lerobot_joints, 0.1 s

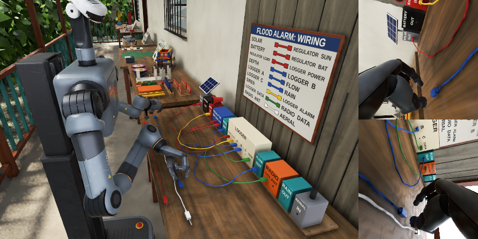R joints 6 32 -67 121 -43 -113 52, 375 -166 868, 8 -67 -74, 98 -9 19, 12, tips 16 26 123, 25 67 125, 6 44 75, -13 41 66. L joints -49 47 -9 132 -37 -73 54, 288 477 870, -11 67 -74, -92 -35 -18, 13, tips 16 -26 123, 25 -67 125, 6 -44 74, -13 -41 67. Torso joints 676. Base. Camera 289 -891 1499, 10 89 -45, 99 -12 -1
{"right_j1.pos": 6.2, "right_j2.pos": 31.7, "right_j3.pos": -67.2, "right_j4.pos": 120.6, "right_j5.pos": -42.7, "right_j6.pos": -112.9, "right_j7.pos": 52.3, "right_grip.pos": 13, "right_thumb_x.pos": 16.4, "right_thumb_y.pos": 26.3, "right_thumb_z.pos": 123.2, "right_index_x.pos": 25.3, "right_index_y.pos": 66.6, "right_index_z.pos": 124.6, "right_middle_x.pos": 5.6, "right_middle_y.pos": 43.6, "right_middle_z.pos": 74.8, "right_ring_x.pos": -13.2, "right_ring_y.pos": 40.7, "right_ring_z.pos": 66.2, "left_j1.pos": -48.7, "left_j2.pos": 46.6, "left_j3.pos": -9.0, "left_j4.pos": 132.3, "left_j5.pos": -36.8, "left_j6.pos": -72.7, "left_j7.pos": 54.3, "left_grip.pos": 13, "left_thumb_x.pos": 16.4, "left_thumb_y.pos": -26.2, "left_thumb_z.pos": 123.5, "left_index_x.pos": 25.3, "left_index_y.pos": -66.5, "left_index_z.pos": 125.1, "left_middle_x.pos": 5.6, "left_middle_y.pos": -44.1, "left_middle_z.pos": 74.5, "left_ring_x.pos": -13.1, "left_ring_y.pos": -40.5, "left_ring_z.pos": 66.9, "t1.pos": 676.0, "forward.pos": 0.0, "left.pos": 0.0, "turn_left.pos": 0.0}

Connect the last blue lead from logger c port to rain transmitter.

{"right_j1.pos": 3.1, "right_j2.pos": 29.5, "right_j3.pos": -65.0, "right_j4.pos": 116.5, "right_j5.pos": -45.3, "right_j6.pos": -108.4, "right_j7.pos": 52.4, "right_grip.pos": 13, "right_thumb_x.pos": 16.5, "right_thumb_y.pos": 26.3, "right_thumb_z.pos": 123.2, "right_index_x.pos": 25.0, "right_index_y.pos": 66.9, "right_index_z.pos": 124.4, "right_middle_x.pos": 5.6, "right_middle_y.pos": 43.5, "right_middle_z.pos": 74.5, "right_ring_x.pos": -13.3, "right_ring_y.pos": 40.8, "right_ring_z.pos": 66.2, "left_j1.pos": -47.3, "left_j2.pos": 45.7, "left_j3.pos": -10.9, "left_j4.pos": 128.9, "left_j5.pos": -38.6, "left_j6.pos": -71.5, "left_j7.pos": 56.5, "left_grip.pos": 13, "left_thumb_x.pos": 16.4, "left_thumb_y.pos": -26.0, "left_thumb_z.pos": 123.5, "left_index_x.pos": 25.6, "left_index_y.pos": -66.5, "left_index_z.pos": 125.1, "left_middle_x.pos": 5.6, "left_middle_y.pos": -44.1, "left_middle_z.pos": 74.6, "left_ring_x.pos": -13.2, "left_ring_y.pos": -40.5, "left_ring_z.pos": 67.0, "t1.pos": 675.4, "forward.pos": -0.1, "left.pos": 0.0, "turn_left.pos": 0.0}
